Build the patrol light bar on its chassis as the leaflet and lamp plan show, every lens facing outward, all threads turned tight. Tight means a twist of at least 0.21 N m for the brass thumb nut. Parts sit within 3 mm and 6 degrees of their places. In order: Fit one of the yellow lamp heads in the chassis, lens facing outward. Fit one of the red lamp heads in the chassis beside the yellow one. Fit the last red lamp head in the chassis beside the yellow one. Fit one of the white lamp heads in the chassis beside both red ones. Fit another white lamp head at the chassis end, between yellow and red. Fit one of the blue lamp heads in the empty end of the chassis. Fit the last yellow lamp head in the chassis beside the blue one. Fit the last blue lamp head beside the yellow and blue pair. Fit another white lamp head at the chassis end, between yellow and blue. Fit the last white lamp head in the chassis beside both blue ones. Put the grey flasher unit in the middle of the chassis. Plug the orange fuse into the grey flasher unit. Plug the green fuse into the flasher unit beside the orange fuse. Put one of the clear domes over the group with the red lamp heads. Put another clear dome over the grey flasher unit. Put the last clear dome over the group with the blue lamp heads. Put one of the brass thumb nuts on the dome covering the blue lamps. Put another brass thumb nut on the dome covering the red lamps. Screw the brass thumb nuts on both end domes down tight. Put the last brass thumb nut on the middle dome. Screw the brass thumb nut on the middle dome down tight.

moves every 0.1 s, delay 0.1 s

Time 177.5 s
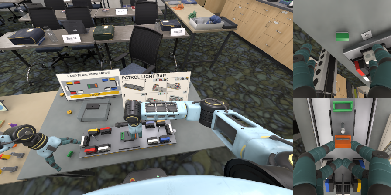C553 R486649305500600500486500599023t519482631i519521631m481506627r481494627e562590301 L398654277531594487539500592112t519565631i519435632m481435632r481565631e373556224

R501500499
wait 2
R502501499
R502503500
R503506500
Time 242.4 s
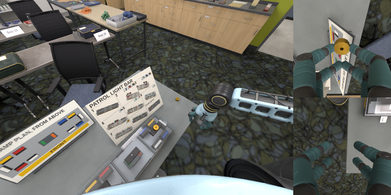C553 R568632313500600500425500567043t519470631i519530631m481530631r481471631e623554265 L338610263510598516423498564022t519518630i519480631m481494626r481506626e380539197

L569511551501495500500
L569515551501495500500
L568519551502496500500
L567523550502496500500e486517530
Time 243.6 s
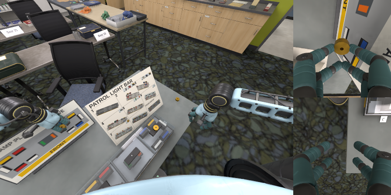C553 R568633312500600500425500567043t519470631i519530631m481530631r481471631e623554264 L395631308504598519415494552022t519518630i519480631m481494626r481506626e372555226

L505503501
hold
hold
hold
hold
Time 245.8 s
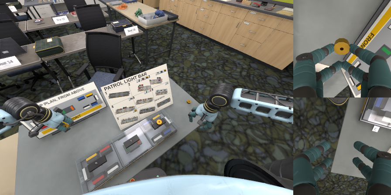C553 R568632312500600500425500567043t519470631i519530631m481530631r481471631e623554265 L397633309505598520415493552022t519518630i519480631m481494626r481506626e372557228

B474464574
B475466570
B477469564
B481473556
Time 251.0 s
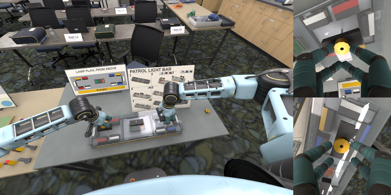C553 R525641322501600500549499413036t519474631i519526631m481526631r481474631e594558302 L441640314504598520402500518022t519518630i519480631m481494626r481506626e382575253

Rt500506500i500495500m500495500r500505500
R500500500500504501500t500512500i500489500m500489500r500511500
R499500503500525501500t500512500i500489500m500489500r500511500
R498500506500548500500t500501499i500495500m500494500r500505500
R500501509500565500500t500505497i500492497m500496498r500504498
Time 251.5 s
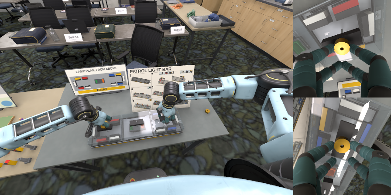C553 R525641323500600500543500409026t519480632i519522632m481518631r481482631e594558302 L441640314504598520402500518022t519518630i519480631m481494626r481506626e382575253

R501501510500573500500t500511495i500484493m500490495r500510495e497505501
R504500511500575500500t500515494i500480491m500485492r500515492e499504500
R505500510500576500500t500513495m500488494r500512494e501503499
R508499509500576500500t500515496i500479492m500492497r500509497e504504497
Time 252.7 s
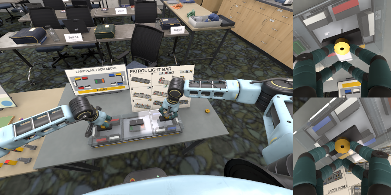C553 R532641329500600500413500550022t518482631i519520631m481506626r481494626e598563299 L441640314504598520402500518022t519519630i519481631m481494626r481506626e382575254

R507500489500577500500
R505500488500577500500
R503500488500577500500e504505495
R500500488499576500500
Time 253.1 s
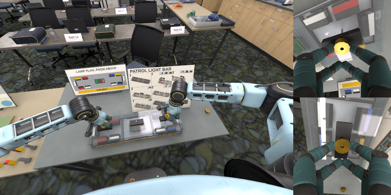C553 R534641325500600500483500599022t518481631i519520631m481506626r481494626e601565296 L441640314504598520402500518022t519519630i519481631m481494626r481506626e382575254

R497500488499576500500
R495500490500576500500
R493500491500576500500e496508501
R491500493500577500500e495508502
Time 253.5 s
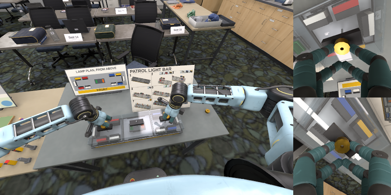C553 R533641322500600500565500576022t518481631i519520631m481506626r481494626e602567295 L441640314504598520402500518022t519518630i519480631m481494626r481506626e382575254

R491500495500573500500e493508503
R494500496500552500500
R497500497500529500500
L501500499
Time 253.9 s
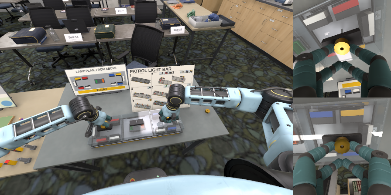C553 R530641320500600500600500506022t518481631i519519631m481506626r481494626e600569295 L441640314504598520402500518022t519518630i519480631m481494626r481506626e382575253

hold
Li500524489
hold
R501500499
hold
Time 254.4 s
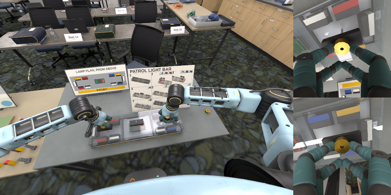C553 R529641320500600500600500496022t518481631i519519631m481506626r481494626e600570295 L441640314504598520402500518022t519519630i519481631m481494626r481506626e382575253

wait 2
R501500499500500500500
hold
Ri499479491
Lm500507496r500493496
Rt500510497i500485494m500496498r500503498 Lt500490497i500518493m500505497r500495497
R501500498500499500500t500503499i500495498m500500499r500500499 Lt500497499i500505498m500500499r500499499
R502500498500493500500t500499500i500501500m500502500r500498500 L500500499500498500500t500501500i500499500m500497500r500503500
R505500499500473500500t500497500i500503500m500504500r500496500 L499500499500492498500t500503500i500497500m500496501r500505501
R509500500500452500500t500495500i500505500m500507501r500493501 L498500500499486497500t500505500i500495500m500493501r500508501
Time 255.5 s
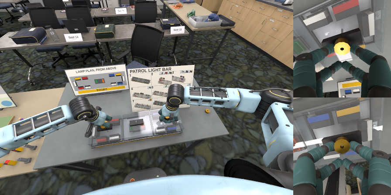C553 R529641320500600500600500498025t518480631i519521631m481507626r481493626e600570295 L441640314504598520401500517024t519520631i519479631m481493626r481507626e382575253

R510499502500437500500t500493500i500507500m500513503r500487503 L497500500496482497500t500507500i500493500m500487503r500513503
R511499504500430500500t500494500i500505500m500513504r500487504e505490499 L497500500494480498500t500505500i500496500m500486503r500513503
R509499506500428500500t500499500i500501500m500511503r500489503e503489501 L498500500492479498500t500501500i500499500m500488503r500511503
R507500508500427500500m500507502r500493502e500490503 L497501500491478499500m500493502
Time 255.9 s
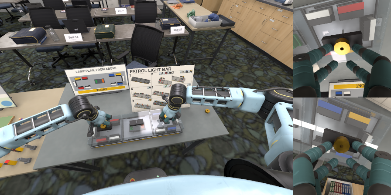C553 R532641321500600500583500556038t518473631i519527631m481518629r481482629e601568294 L440640314503599517400503499037t519527631i519474631m481482629r481519629e382576254

R505500510500427500500r500495501 L497500500491478499500
R503499511500426500500m500503501r500497501 L497500499491478500500m500498501r500502501
R501499511500426500500 L497500499491478500500
R498499510500426500500 L498500498492480501500
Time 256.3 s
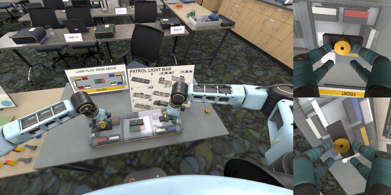C553 R534641324500600500513500599036t518474631i519526631m481525631r481475631e602565295 L439641314501600507404503474036t519526631i519474631m481475631r481525631e384577256

R496500509501427500500e492494508 L498500499495486501500
R494500508501427500500e491493509
R492499507501427500500e489494510
R490499505500427500500e488496510
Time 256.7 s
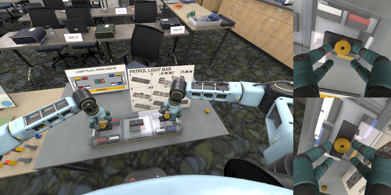C553 R533641328500600500434500576036t518474631i519526631m481526631r481474631e599563297 L438641314500600500410500456036t519526631i519474631m481474631r481526631e386578258

R489499503500427500500e489496509
R489499500500427500500e490496508
R489499498500427500500e489497508
R489500495500427500500e491496507
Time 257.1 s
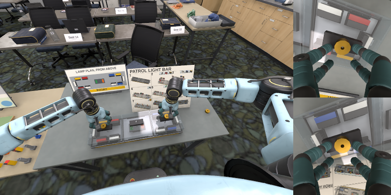C553 R529641329500600500400500502036t518474631i519526631m481526631r481474631e596562300 L438641314500600500410500456036t519526631i519474631m481474631r481526631e386578258

R490500493500427500500e492496506
R491499492500426500500e493497505
R493499490500426500500e495495504
R495499489500427500500e497495503
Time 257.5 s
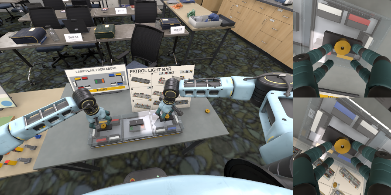C553 R526641328500600500432500426036t518474631i519526631m481526631r481474631e593561302 L438641314500600500410500456036t519526631i519474631m481474631r481526631e386578258

R498499488500427501500e498494502
R500500487500427500500e500494501
R503500487500427500500e501494500
R505500488500427500500e505494498
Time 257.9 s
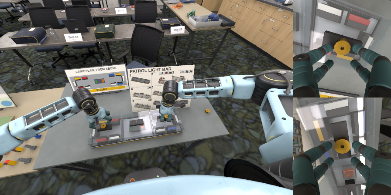C553 R525641324500600500510500401036t518474631i519526631m481526631r481474631e593559303 L438641314500600500410500456036t519526631i519474631m481474631r481526631e386578258

R508500490500427500500e506494497
R508499492500432501500e505494497
R506499494500452500500
hold
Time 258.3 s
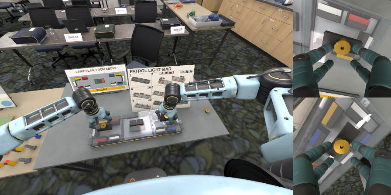C553 R527641321500600500580500440036t518474631i519526631m481526631r481474631e595557302 L438641314500600500410500456036t519526631i519474631m481474631r481526631e386578258

hold
hold
hold
Rt500501500i500499500m500499500r500501500 Lm500501500r500499500
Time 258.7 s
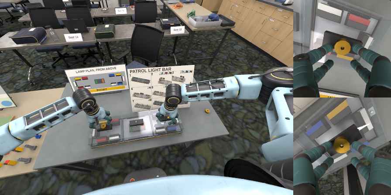C553 R527641320501600500591499459036t518474631i519526631m481526631r481474631e595556301 L438641314500600500410500456036t519526631i519474631m481474631r481526631e386578258

Rt500512500i500488500m500488500r500512500 Lt500489500i500511500m500512500r500488500
R500500499500504501500 L501500499500504500500
R497500501500523501500t500511500i500488500m500489500r500511500 L503500500500523500500t500489500i500512500m500511500r500489500
R495500504500546500500t500503498i500496498m500498498r500502498 L508500501500546500500t500498499i500503499m500502499r500498499
R494501506500563500500t500508496i500487495m500493496r500507496 L511500500500562500500t500494497i500512495m500507496r500493496
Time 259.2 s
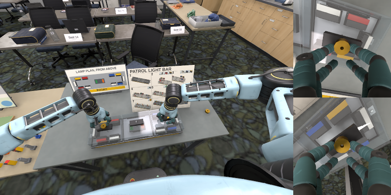C553 R527641320500600500588500453025t518480632i519521632m481515631r481485631e595556302 L438641314500600500407500463024t519519632i519479632m481485631r481515631e386578259

R494501508500570500500t501513493i500479490m500486492r500514492e493506504 L512500498500570500500t500489494i500520490m500514492r500486492
R496500510500572500500 L512500496500572500500t500488495i500520491m500514493r500486493
R498499510500573500500t500516494i500478490m500489495r500511495 L511499494500573500500t500485495i500522491m500512495r500488495e501492508
R501499511500574500500t500515495r500507497 L509499491500574500500e501491507
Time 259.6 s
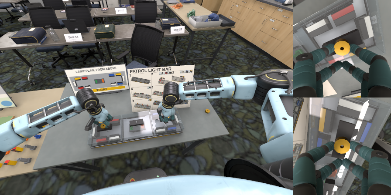C553 R525641323500600500533500406023t519481630i519520631m481506626r481494626e593558302 L442641314500600500407500536022t519519630i519481630m481494626r481506626e387577261

R503499511500574500500i500478491 L508499490500574500500m500508497e499491504
R506499509500573500500 L505499488500573500500e498492502
R507499508500573499500 L503499487500573500500e497492500
R509499507500573499500 L500499487500573500500e496491499
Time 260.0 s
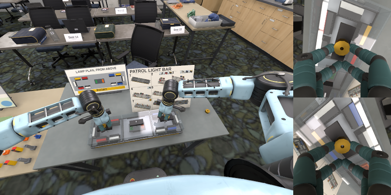C553 R525641327500600499451499413023t518481630i519520631m481506626r481494626e593560302 L444641311500600500465500594022t519519630i519480631m481494627r481506627e386574262

R511499505500573499500 L498499487500573500500
R512499503501574499500 L495499488500573500500
R512499500501574499500 L493500489500573500500
R512499498500573500500e509503493 L491499491500573500500
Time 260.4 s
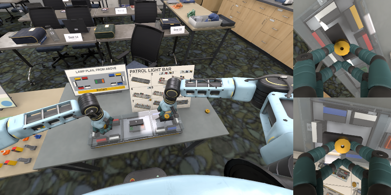C553 R528642329500600500402500478023t518481630i519520631m481506626r481494626e595562300 L444641307500600500546500589022t519519631i519480631m481494627r481506627e385571261

R512499496500573500500 L490499493500573500500
R511499494500573500500 L489499496500574500500
R509499492500573500500 L488500498500574500500
R507499490500573500500e509504492 L488500501500573500500
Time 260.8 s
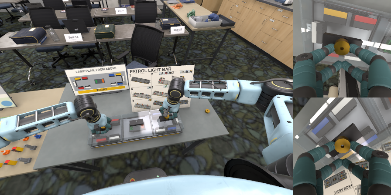C553 R532642328500600500419500558023t519481630i519520631m481506626r481494626e599563298 L441641305500600500597500525022t519519631i519480631m481494627r481506627e382569259

R505499489500573500500e506503494 L488500503501573500500
R503499488500573500500e505503495 L490499506501573500500
R501499488499573500500e504506495 L491499507500573500500
R498500488499574500500e502506497 L493499509500573500500
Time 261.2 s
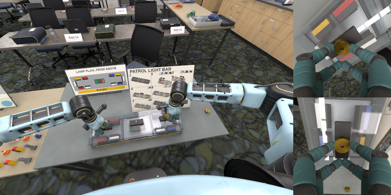C553 R534642325500600501489499599023t519481631i519520631m481506626r481494626e601565296 L438641306500600500583500444022t519519631i519480631m481494627r481506627e381566258

R496499489500574500500 L495500511500573500500e502492507
R494499490500574500500 L498500511500574500500e503492509
R493499492500573500500 L500500512501574500500
R491500494500573500500 L503499511501573500500
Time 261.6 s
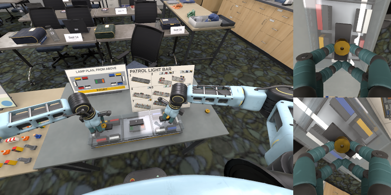C553 R533642322500600500567500574023t519481631i519520631m481506626r481494626e602567295 L436641309500600500513500401022t519519631i519481631m481494627r481506627e381564260

R490500496500569500500 L505499510501569500500
R493500497500550500500 L505499507500550501500
R497499498500528500500
hold
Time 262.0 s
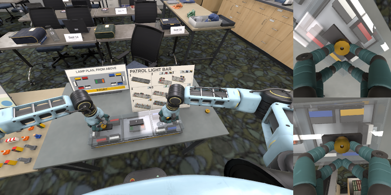C553 R530642320500600500600500506023t518481631i519520631m481506626r481494626e600570295 L436641312501600500440500420022t519519631i519481631m481494627r481506627e383563263

L501499500500503500500
hold
hold
Rt500515495i501477491m500493497
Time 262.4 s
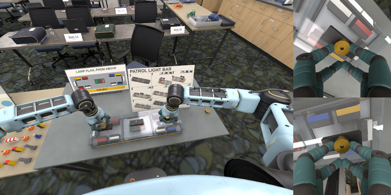C553 R529641320500600500600500497023t519481631i519519631m481506626r481494626e600571295 L437641313500600499433500426022t519519631i519481631m481494627r481506627e384562263

Rt500508498i501488496m500496499r500504499 Lt500493498i500511496m500504498r500496498
Rt500501500i500501500m500500499r500499500 Lt499500500i500499500m500501500r500501500
R503500499500487501500t500498500i500502500m500502500r500498500 L500500497501486500500t500502500i500498500m500498500r500502500
R506500500500465501500t500496500i500504500m500504500r500496500e503493500 L498500494500465500500t500504500i500496500m500496500r500504500
R509500501500444500500t500494500i500507500m500511502r500489502e505490500 L497500491500444500500t500507500i500493500m500487502r500512502
R510499503500433500500t500494499i500504500m500514503r500487503e505489500 L497499489500433500500t500507500i500495500m500485503r500514503
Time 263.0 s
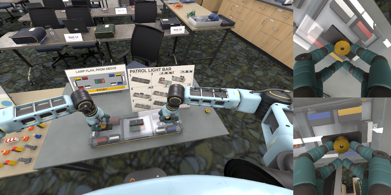C553 R530642320500600500599500510028t519477631i519522631m481508627r481492627e600570295 L436641312500600500444500417027t519522631i519478631m481492627r481508627e383563262

R510499505500428500500t500498500m500513504r500487504e505491499 L499499487500428500500t500502500i500498500m500487503r500513503
R509499508500427500500m500510503r500491503e503492500 L501500487500427500500m500491502r500509502
R507499509500427500500r500494502e500493502 L503500488500427500500r500506501
R505500510500427500500t500501500m500504501e498492504 L506500489500427500500m500497501
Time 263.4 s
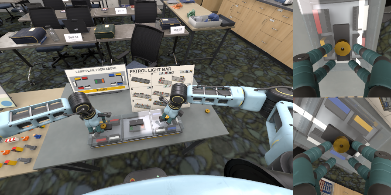C553 R533641322500600500562500578036t519473631i519526631m481522630r481478630e602567294 L436641309500600500520500402037t519527631i519474631m481478630r481522630e381564259

R502500511500427501500r500498500 L508499491500427500500
R499499511500426501500 L510499492500427500500
R497499510500426500500r500499500 L511500494500427500500m500499500
R495499509501427500500 L511500496500427500500e504507504
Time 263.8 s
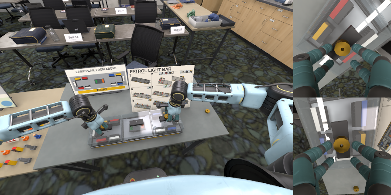C553 R534642325500600499484501599036t519474631i519526631m481525631r481475631e601564296 L438641306500600500586500449036t519526631i519474631m481475631r481525631e381566258

R493499508501427500500 L511500498500427500500e505507506
R491499506500427500500e489494510 L511499501500426500500e506507507
R490500504500427500500e488495510 L511499504500426500500
R489499502500427500500e489495509 L510500506500427500500
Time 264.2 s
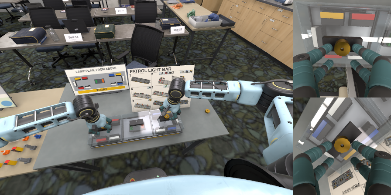C553 R532641328500600500415500553035t519474631i519526631m481526631r481474631e598563298 L441641305500600500595500530036t519526631i519474631m481474631r481525631e383568259

R489500499500426500500e488496509 L508500507500427500500
R489499497500426500500e490494508 L506500509500427500500
R489499495500427500500 L504499510500427500500
R490499493500427500500 L502499510500427501500
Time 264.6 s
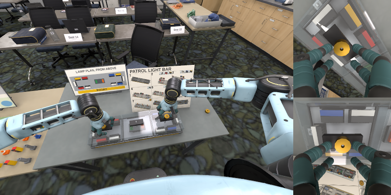C553 R528642329500600500404500472035t519474631i519526631m481526631r481474631e595562301 L444641308500600500541500591036t519526631i519474631m481474631r481526631e385572262

R492500490500427500500 L499500510500427501500
R494500489500427501500 L497499510500426500500
R497499488500427501500e498494502 L495499509501426500500
R499499487500427500500e499491502 L492499507501427500500
